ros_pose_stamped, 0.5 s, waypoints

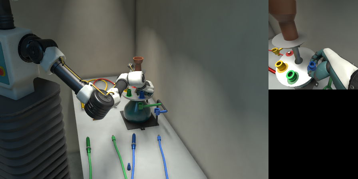R 472 -421 223, 28 46 -84, 85 -52 -1, 28, tips 15 25 125, 24 68 126, 6 68 126, -10 41 63, -22 40 57. Base. Camera -749 -1050 922, 78 44 -44, 49 -87 1
pose: {position: {x: 0.4720, y: -0.4209, z: 0.2229}, orientation: {x: -0.837, y: -0.469, z: -0.244, w: 0.141}}
gripper: {position: 0.0279}
thumb: {thumb_x: 0.0151, thumb_y: 0.0252, thumb_z: 0.1248}
index: {index_x: 0.0237, index_y: 0.0678, index_z: 0.1256}
middle: {middle_x: 0.0061, middle_y: 0.0685, middle_z: 0.1257}
ring: {ring_x: -0.0101, ring_y: 0.0412, ring_z: 0.0630}
little: {little_x: -0.0218, little_y: 0.0403, little_z: 0.0569}
base: {forward: 0.0000, left: 0.0000, turn_left: 0.000}

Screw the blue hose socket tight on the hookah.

pose: {position: {x: 0.4741, y: -0.4235, z: 0.2240}, orientation: {x: -0.675, y: -0.682, z: -0.194, w: 0.205}}
gripper: {position: 0.0280}
thumb: {thumb_x: 0.0157, thumb_y: 0.0249, thumb_z: 0.1248}
index: {index_x: 0.0237, index_y: 0.0679, index_z: 0.1256}
middle: {middle_x: 0.0062, middle_y: 0.0680, middle_z: 0.1257}
ring: {ring_x: -0.0099, ring_y: 0.0408, ring_z: 0.0646}
little: {little_x: -0.0212, little_y: 0.0394, little_z: 0.0589}
